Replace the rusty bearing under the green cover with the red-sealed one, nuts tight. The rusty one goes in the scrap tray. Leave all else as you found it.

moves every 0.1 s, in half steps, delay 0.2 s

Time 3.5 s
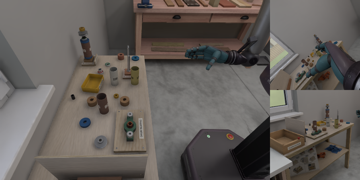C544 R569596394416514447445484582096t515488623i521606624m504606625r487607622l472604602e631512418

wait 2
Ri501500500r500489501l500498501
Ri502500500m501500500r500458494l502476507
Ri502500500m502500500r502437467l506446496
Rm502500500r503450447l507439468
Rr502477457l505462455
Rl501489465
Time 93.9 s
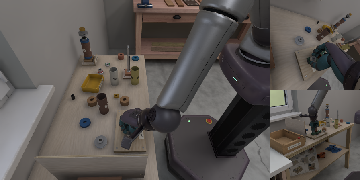C544 R496633325500600500432500574019t515529625i524563626m506563626r490540566l478539559e549505338

R500498500500416502500t501513496i498494498m500494497r500500498l501500498
R502498500500396500500t502522492i498490496m499491495r500500497e527468500
R504498501500396500500t502525491m499490495l501500497
R505498503500402498500t502525491i499490497m500490496r500500497e490480551
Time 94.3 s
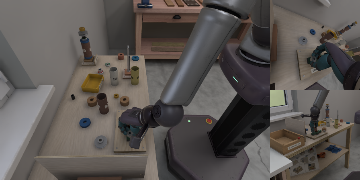C544 R496633325499600500412499548016t515529624i523560625m506561625r490540564l479539558e551501338

R505498503500402498500r500500497l501500498e460488609
R503498503500398498500l500500498
R502498502498392500500m499489495r500500497l500500498
R504498499498382500500
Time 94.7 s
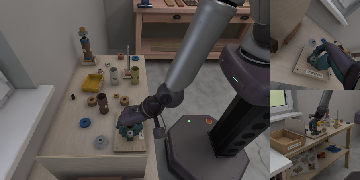C544 R496633325500600501400500495015t516531624i525560625m507562625r490540561l479539555e548499350

R504498499496370501500r500501497l500501498
R504498499498360498500
R502496502498358500500
R499492504498388502500r500501498l500501498e484608683
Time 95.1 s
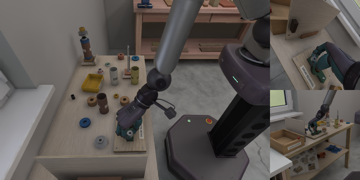C544 R496633325501600500425501434015t514531624i524559625m505562625r490541558l479540553e539504381

R497488507497432503500e495574611
R497488505e501534551
Rr499502499l500501500e502510520
hold
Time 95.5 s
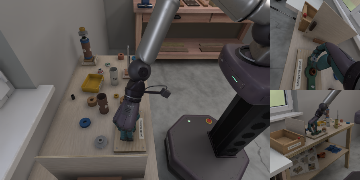C544 R496633325501600501464501407015t515531624i524560625m505562625r490542556l478541551e537517403

hold
hold
R500494500t502520493i498492497m500490496
R500498500500508500500t501508498i499496499m500496499
R502498498500546500500t500499500i500501500m500501500
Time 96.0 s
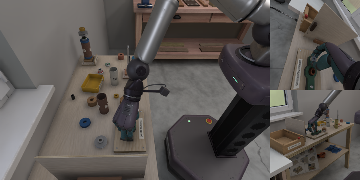C544 R496633325501600500465500406015t515531624i525560625m506562625r490543556l478542551e537518404

R502500498500588500500t500497500i500503500m500503500
R502500500500622500500t500496500i500505500m500505500
R502498502502636502500t500494500i500510500m500508500r500498504l501498502
R498494509503632503500m500506500r500499503l500499503e550428262
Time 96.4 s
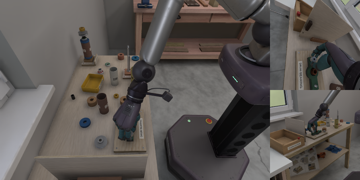C544 R497633324502600499435500424022t515527624i525563625m506565625r489543556l478542551e538508389

R496492509503622503500t500497500i499505500r500498507l501498505e560454281
R498494511503612503500r500500504l500499504e565478306
R500496508502602502500t500501500m501500500r500500504e570494318
R501496504502594502500r500500502l500500502e566504347
